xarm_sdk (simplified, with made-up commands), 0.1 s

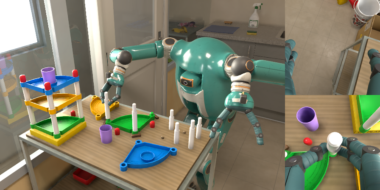R 627 -98 147, 61 16 -78, 31 -95 5, 13, tips 0 -15 145, 12 14 146, -12 16 146. L 538 539 240, 46 33 -82, 57 -82 0, 126, tips 0 75 145, 12 -74 147, -12 -74 147. Base. Camera 1225 903 759, -57 -69 -45, -77 64 -2
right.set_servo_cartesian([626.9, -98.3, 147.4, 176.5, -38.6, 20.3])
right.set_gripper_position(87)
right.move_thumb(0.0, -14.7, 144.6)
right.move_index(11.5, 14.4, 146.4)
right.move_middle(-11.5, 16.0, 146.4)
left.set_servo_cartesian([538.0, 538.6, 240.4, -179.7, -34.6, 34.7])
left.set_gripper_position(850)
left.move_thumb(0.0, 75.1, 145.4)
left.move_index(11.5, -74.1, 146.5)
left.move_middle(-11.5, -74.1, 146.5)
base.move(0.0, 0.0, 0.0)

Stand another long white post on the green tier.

right.set_servo_cartesian([626.9, -98.3, 137.4, 176.5, -38.5, 20.4])
right.set_gripper_position(4)
right.move_thumb(0.0, 18.3, 124.5)
right.move_index(11.5, -12.9, 132.1)
right.move_middle(-11.5, -13.9, 131.4)
left.set_servo_cartesian([538.1, 538.6, 240.3, -179.7, -34.6, 34.7])
base.move(0.1, -0.2, 0.0)
